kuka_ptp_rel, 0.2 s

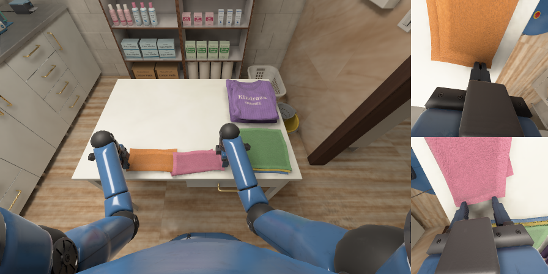R joints -16 14 92 0 -106 -78, 502 -93 818, 0 0 -100, 100 7 0, 56. L joints 24 12 96 1 -107 -110, 468 384 819, 1 -1 -100, -100 -7 -1, 4. Torso joints 667. Base. Head 0 55. Camera 102 0 1582, 57 0 -82, 0 -100 0

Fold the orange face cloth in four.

L: PTP_REL {A1 2.45, A2 1.42, A3 -2.02, A4 0.01, A5 0.60, A6 -2.45}
L: GRIP(6.9)
